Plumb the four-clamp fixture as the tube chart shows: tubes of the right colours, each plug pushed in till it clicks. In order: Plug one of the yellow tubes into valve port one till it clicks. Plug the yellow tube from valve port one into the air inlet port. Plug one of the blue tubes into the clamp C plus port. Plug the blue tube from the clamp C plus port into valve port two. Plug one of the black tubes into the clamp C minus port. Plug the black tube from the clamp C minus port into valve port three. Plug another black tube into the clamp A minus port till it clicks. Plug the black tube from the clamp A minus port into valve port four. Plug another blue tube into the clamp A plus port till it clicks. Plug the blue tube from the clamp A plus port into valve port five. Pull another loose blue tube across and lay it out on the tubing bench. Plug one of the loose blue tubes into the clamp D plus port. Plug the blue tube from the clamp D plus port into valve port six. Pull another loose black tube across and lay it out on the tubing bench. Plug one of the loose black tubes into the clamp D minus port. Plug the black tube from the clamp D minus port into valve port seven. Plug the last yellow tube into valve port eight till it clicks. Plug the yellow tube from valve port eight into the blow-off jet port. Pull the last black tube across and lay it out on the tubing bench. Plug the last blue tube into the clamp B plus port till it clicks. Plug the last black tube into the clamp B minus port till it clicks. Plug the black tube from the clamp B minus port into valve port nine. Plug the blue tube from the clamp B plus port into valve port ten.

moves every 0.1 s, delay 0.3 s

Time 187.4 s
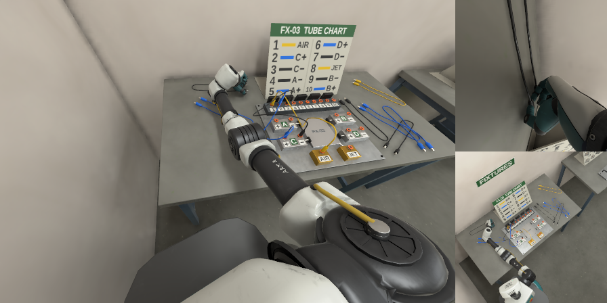C557 R532616424569571515479500598002t517534606i518558607m507544572r490540564l479540558e520583316 E473548

R500487498t501507496m500500497r500500497l500501498
Rm500500497l500500498
hold
Rm500500497r499501497l500500498
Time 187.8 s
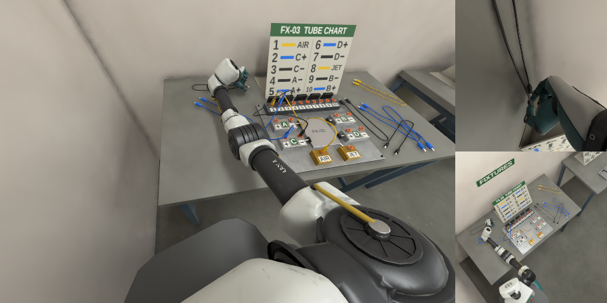C557 R532610424569571515479500598002t517534607i518557608m507544568r491540561l479540555e520583316 E473548

hold
R500491498500501500500
R501480497501503499500m500501498r500501499l500501498
R503464495502505502500
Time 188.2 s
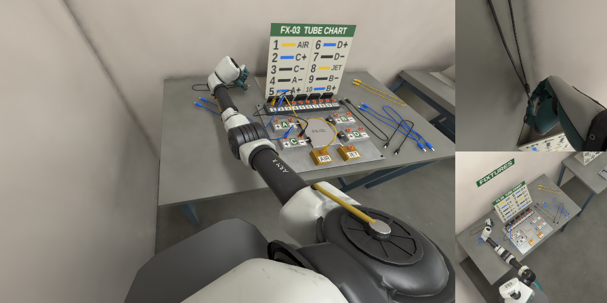C557 R532610424569571515479500598002t518534606i518557608m507544565r490541557l479541552e520583316 E473548

R506450492502508509500
R511440488500508516500r500502499
R514438484498507521500t500508496i501493497
R518445481495504525500t501510495i502491496
